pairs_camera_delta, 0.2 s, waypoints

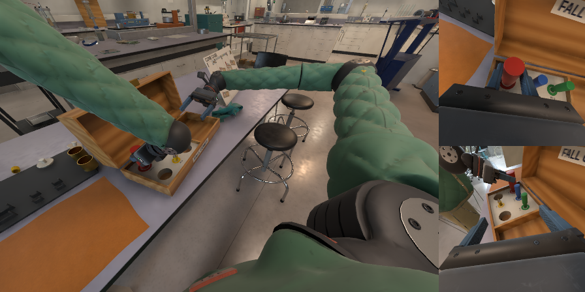R -115 -143 623, -54 78 -31, -81 -40 42, 110. L -274 27 498, -76 23 60, 35 -64 69, 35. Base. Head -29 43. Camera 464, 0 -73 -68

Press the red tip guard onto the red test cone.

R: position x=+0 y=+0 z=+0 rotation rx=+0.1 ry=+0.0 rz=-0.1 | L: position x=+0 y=-3 z=-2 rotation rx=+0.1 ry=-0.1 rz=+0.1 grip=-10 | base forward=+0 left=+0 turn_left=+0.0
